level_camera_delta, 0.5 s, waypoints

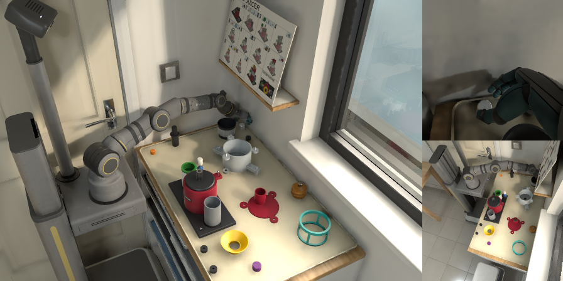R 142 1130 1577, 9 88 47, 97 3 -22, 35, tips 13 15 105, 17 63 105, 3 63 105. Base. Camera 1177, 0 62 78, 100 0 0

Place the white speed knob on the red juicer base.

R502520500500500500501t500500500i500501500m500499500 B500500500
